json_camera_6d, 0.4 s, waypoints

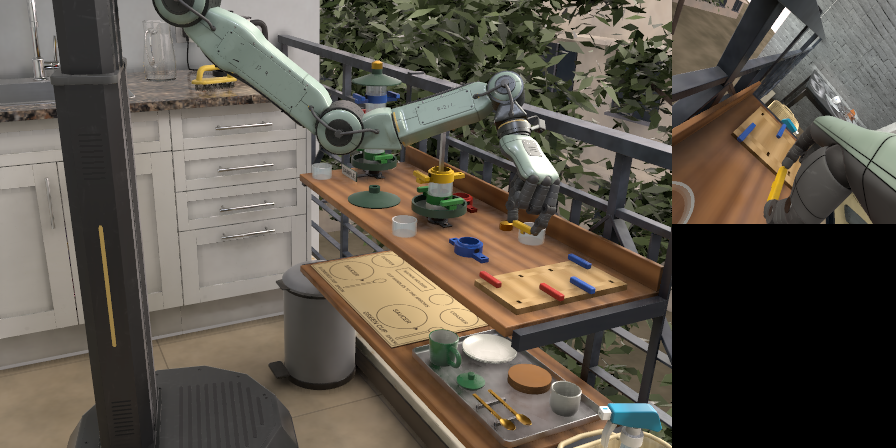R 372 -6 1375, -17 94 28, 42 33 -85, 32, tips 19 21 149, 19 90 150, 8 54 76, -13 52 67. Base. Camera 570, 1 -93 -36
{"arm": {"position": [0.372, -0.006, 1.375], "rotation": [0.894, 0.025, 0.448, 0.415, 0.329, -0.848], "gripper": 0.032, "thumb": [0.019, 0.021, 0.149], "index": [0.019, 0.090, 0.150], "middle": [0.008, 0.054, 0.076], "ring": [-0.013, 0.052, 0.067]}, "base": [0.000, 0.000, 0.000]}

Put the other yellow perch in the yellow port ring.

{"arm": {"position": [0.372, -0.005, 1.375], "rotation": [0.894, 0.025, 0.448, 0.415, 0.329, -0.848], "gripper": 0.017, "thumb": [0.021, 0.040, 0.145], "index": [0.022, 0.070, 0.146], "middle": [0.008, 0.054, 0.076], "ring": [-0.013, 0.052, 0.067]}, "base": [0.000, 0.000, 0.000]}
